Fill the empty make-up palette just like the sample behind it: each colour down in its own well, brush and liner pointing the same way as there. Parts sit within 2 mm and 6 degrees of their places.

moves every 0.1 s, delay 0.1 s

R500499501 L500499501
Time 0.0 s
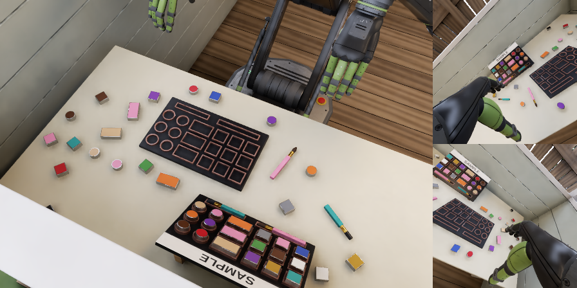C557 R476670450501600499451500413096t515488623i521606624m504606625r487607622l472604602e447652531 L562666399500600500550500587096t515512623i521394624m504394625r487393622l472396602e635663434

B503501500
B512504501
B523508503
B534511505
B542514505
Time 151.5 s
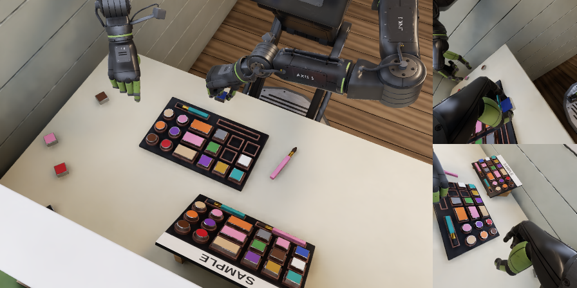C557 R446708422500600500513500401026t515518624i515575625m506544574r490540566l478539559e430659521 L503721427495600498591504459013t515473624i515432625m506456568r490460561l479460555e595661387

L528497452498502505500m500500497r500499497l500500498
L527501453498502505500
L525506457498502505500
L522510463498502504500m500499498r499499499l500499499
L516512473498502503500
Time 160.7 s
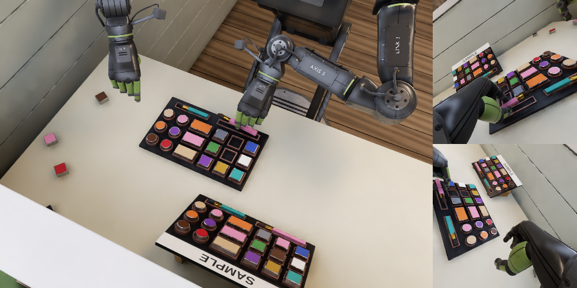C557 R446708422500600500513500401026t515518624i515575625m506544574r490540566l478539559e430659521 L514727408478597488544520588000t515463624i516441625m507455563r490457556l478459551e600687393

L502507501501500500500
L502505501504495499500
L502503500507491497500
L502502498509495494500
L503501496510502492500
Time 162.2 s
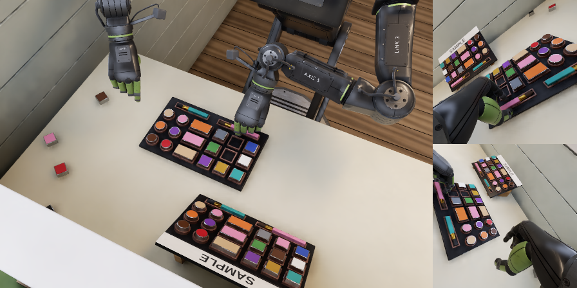C557 R446708421500600500513500401026t515518624i515575625m506544574r490540566l478539559e430660521 L515732407494600503544500590008t515469625i516437625m507455563r490457556l478459552e599687393

R495501504500506500500 L501491501t500501500i500499500m500500505r500503504l501501505e498492497
R491502506500510500500 L501486501m499499504r500502504e497490496
R488504507500514500500 L503484499t500506500i500494500m499500502
R484506509500517500500 L509482497500500499500t500518500i499483500m500500502l500500502
R481506510500519500500 L518480494t500525500i499476500m500500502r500500502
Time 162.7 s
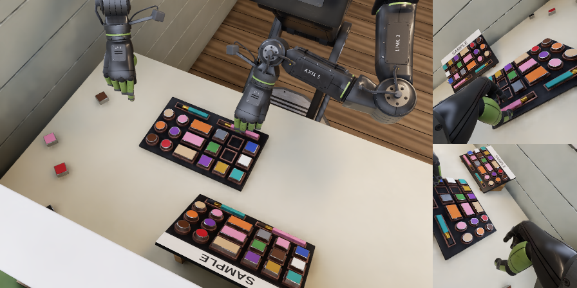C557 R442710424500600500499500400026t515518624i515575625m506544574r490540566l478539559e430660524 L515727407493600503544500590011t515471625i516435625m506456572r490461564l479460558e598684392

R481507510500520500500 L529478490499501499500i500481500
R482507510500520501500 L538479487m500500502r500499501
R482508510500520501500 L542480485r500499501
R481508510500520500500 L543482485500500499500i500499500e547482501
R480509510500520500500 L544483484499501498500
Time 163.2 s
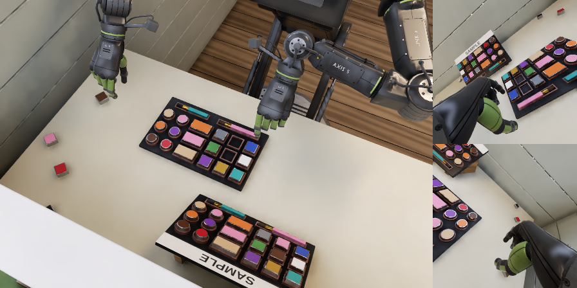C557 R431715429500600499463500407026t515518624i515575625m506544574r490540566l478539559e431660528 L531716401495600502545500589047t515496625i515411625m506456574r490460566l478461559e614677390

R480510510500520500500 L544484484
R480511510500520500500 L544485485
R481511510500520501500 L545486485500500499500
R483513510500518501500 L546488484500500498500
R485513508500516500500 L545490484
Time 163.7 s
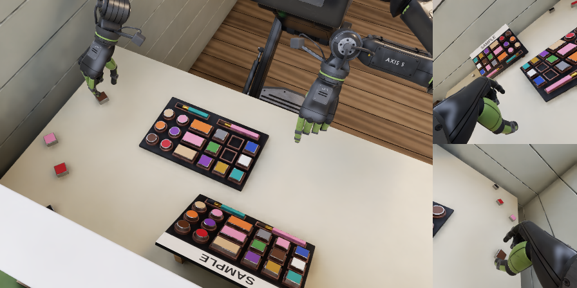C557 R420721434500600499431500428026t515518624i515575625m506544574r490540566l478539559e431662530 L554708392497600501546500589048t515496625i515411625m506456574r490460566l478461559e642668396

R489514506500512500500 L541493485499501499500
R493513504500508500500 L536497487
R496509503501504500500 L527502490
R499504501 L518505493
R500501501500500501500 L510505497500500499500
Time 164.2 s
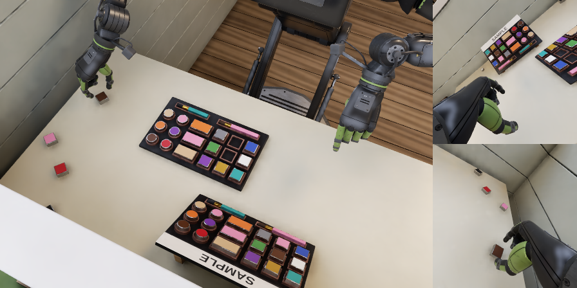C557 R414728437500600499418500443026t515518624i515575625m506544574r490540566l478539559e431664528 L574706384499600500547501588048t515496625i515411625m506456574r490460566l478461559e664662411

L504504500
hold
hold
R501499500
hold
hold
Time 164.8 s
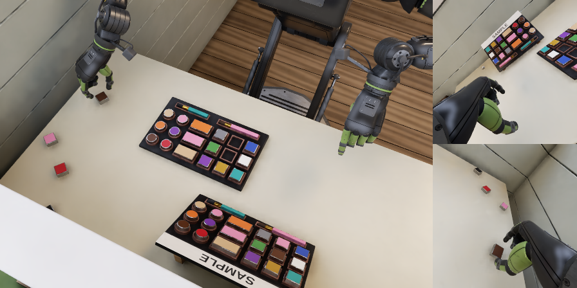C557 R414728437500600499418499443026t515518624i515575625m506544574r490540566l478539559e431664528 L577708383499600500547500588048t515496625i515411625m506456574r490460566l478461559e666661413

hold
R500507501500499500500
R500514500500497500500t500506500i500496500
R500514500
R500509500i500496500
R500504501t500504500i500496500
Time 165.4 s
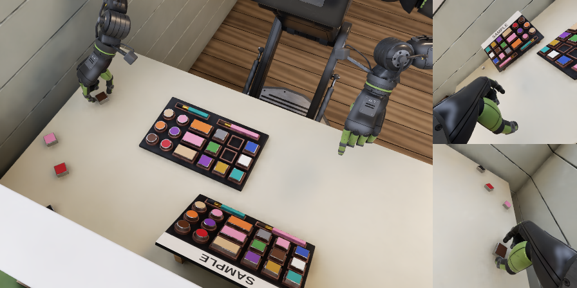C557 R414733437500600500420499440020t515522624i515572625m506544574r490540566l478539559e431665527 L576708383499600500547500588048t515496625i515411625m506456574r490460566l478461559e665661413

R500501501t500504500i500496500
Rt500504500i500496500
Rt500501500i500495500
Rt500503499i500497499
R501498501t500507498i501493498m500500498r500501498l501500498
R501492501t501512497i502490497m500500497r500500497
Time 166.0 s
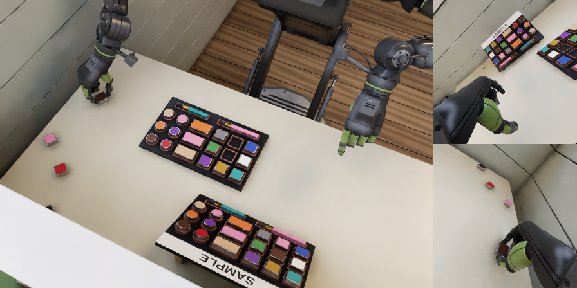C557 R414735437500600499420499440015t515526625i515568626m506544574r490540566l478539559e431666527 L577708383499600500547500588048t515496625i515411625m506456574r490460566l478461559e665661413

R502484500m500500497l501501497
R508479496499499500500i501490498m500500497r500500497
R516478492499497500500m500500497r500500497l501500498e499494496
R528480486498496500500m500500497r500500497l500500498e498494491
R539483480498495500500 Le501497500
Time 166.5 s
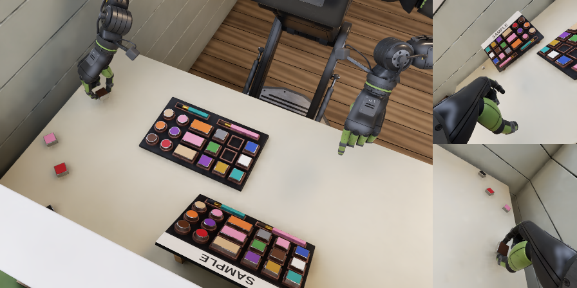C557 R417727435500600498421499439013t515527624i516568625m506544570r490540562l479540556e431664527 L576708383500600500547500588048t515496625i515411625m506456574r490460566l478461559e665661413

R545487477498494500500m500500497r500501497l500500498 L501499500
R546489476497493500500
R546493477497493500500m500500497r500501497l500501498
R545494477497493500500
R545495477498493500500m500501497r500501498l500501498
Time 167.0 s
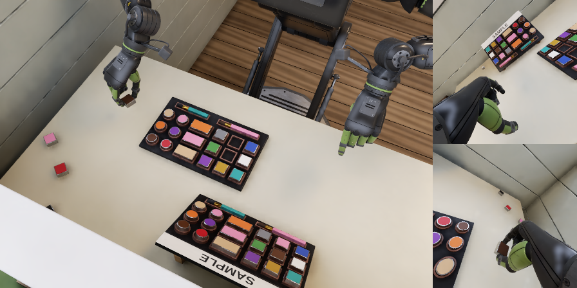C557 R440721423500600493428495431013t515527624i515568625m506544566r490541558l479540553e430665516 L577708383499600500547500588048t515496625i515411625m506456574r490460566l478461559e665660413

R546496476497493499500
R546497476497494499500
R545498477497494500500r499502499l500501499e509506463
R545499477497493500500
R545500477497493499500
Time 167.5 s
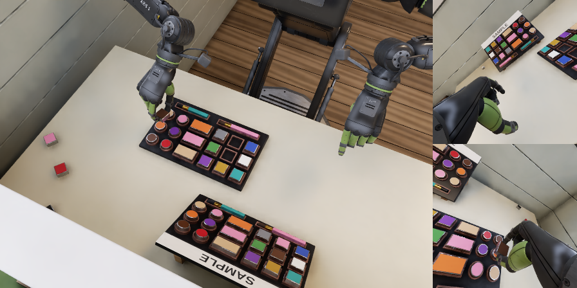C557 R464719409501599489437492423014t515527624i515568625m506545563r490542556l478541551e433669497 L577708383500600500547500588048t515496625i515411625m506456574r490460566l478461559e665660413

R545501477497494499500
R545502477497494499500e519509464
R545503477497493499500e522507464
R544504477497493500500e522507467
R540507480497494499500e523509471
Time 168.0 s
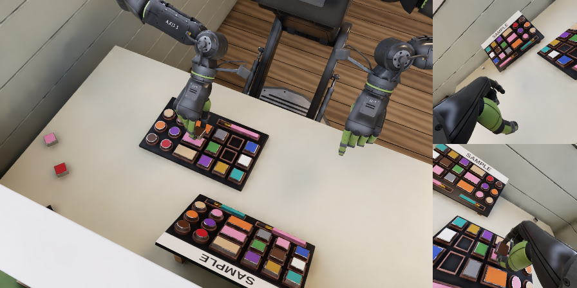C557 R489720395504599484447488416014t515527624i515568625m506545563r490543555l478542550e443674477 L577708383499600500547500588048t515496625i515411625m506456574r490460566l478461559e666660413

R534508483497495499500e521509477
R525509487498496499500
R516508492
R508506497499499500500
R503503499
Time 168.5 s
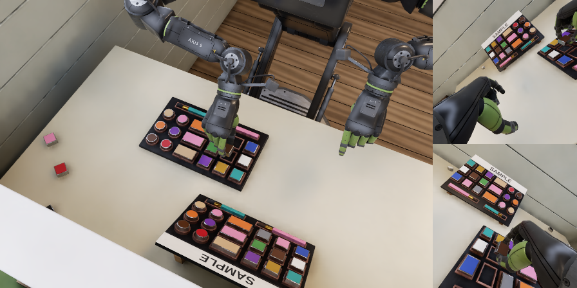C557 R506725386507598481454486412014t515527624i515568625m506545563r490543555l478542550e452678466 L577708383499600500547500588048t515496625i515411625m506456574r490460566l478461559e666660413

R501501501
hold
hold
R499499501
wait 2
R499499501
R498499501
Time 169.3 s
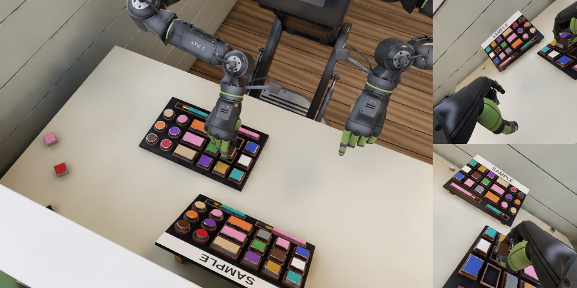C557 R506726386506598480454485412014t515527624i515568625m506545563r490543555l478542550e453679465 L577708383499600500547500588048t515496625i515411625m506456574r490460566l478461559e666660413

hold
hold
hold
R500503502
R500508503
R500509502
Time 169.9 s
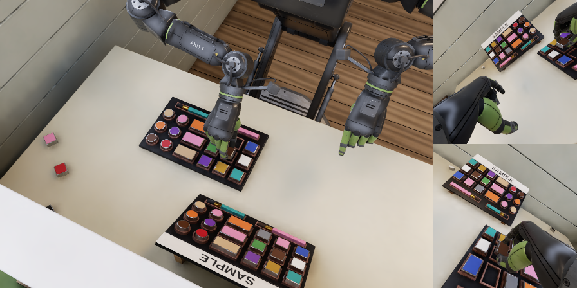C557 R506728386506598480454486412014t515527624i515568625m506545563r490543555l478542550e453680466 L577708383499600500547500588048t515496625i515411625m506456574r490460566l478461559e666660413

R500507502
R499504504
R498501506501500500500
R498500504505500502500
R499500501510500504500
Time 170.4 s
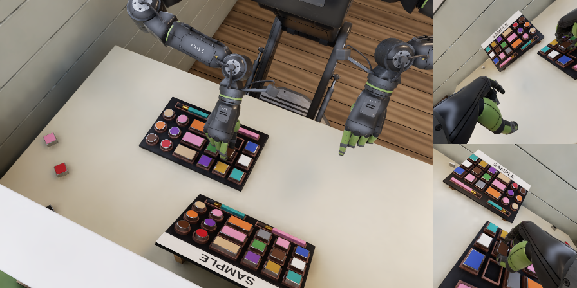C557 R506731387506598482454487412013t516528624i515568625m506545563r490543555l478542550e453682467 L577708383499600500547500588048t515496625i515411625m506456574r490460566l478461559e666660413

R500501499513501506500
R501501498514501507500t500507498i500492498
R500500498509500505500t500502499i500497499e512490485
Rt500499500i500501500
R499499501t500498500i500503500
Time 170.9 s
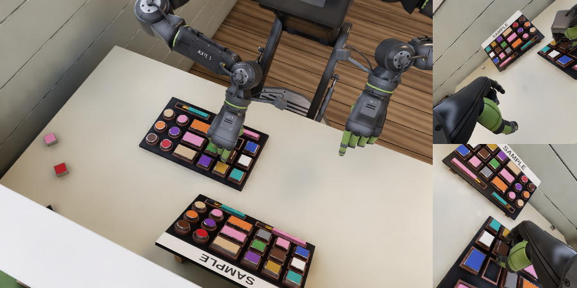C557 R506731387497600501455499411015t516527624i515568625m506545563r490543555l478542550e459677459 L577708382499600500547500589048t515496625i515411625m506456574r490460566l478461559e665660413

hold
hold
hold
hold
hold
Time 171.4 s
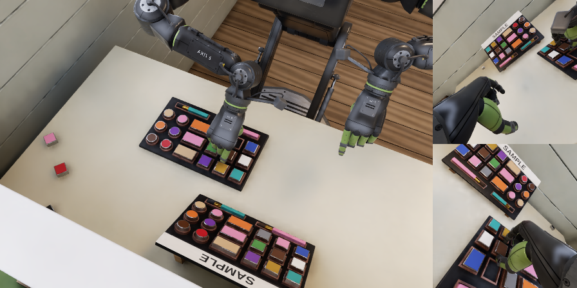C557 R506731387497600501454499411017t516525624i515570625m506545563r490543555l478542550e459677459 L577708383499600500547500588048t515496625i515411625m506456574r490460566l478461559e665660413

R500498501i501501500
R500497502
R500495502
R500492501t500498500m500499504r500499502l500499501
R499487501i499500500m500499506r500498506l501498505
R497484501t499494500i499503500m500500506r500498504l500498504
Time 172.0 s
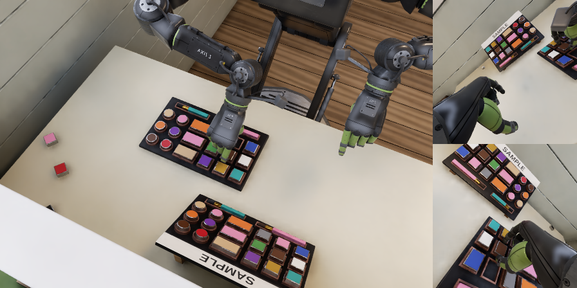C557 R506730387497600501454499411018t516525624i516571625m506544564r490543556l478542551e459676459 L577708383499600500547500588048t515496625i515411625m506456574r490460566l478461559e666660413

R487485503500502500500m500500506r500497504l501498506
R475487504500503500500i500503500m500500505r501498504l500500503
R461490506500505500500m500500504l500500503
R451492507500506499500r500500502l501500502e476492523
R447494507500506499500r499501503l501499502e476491525
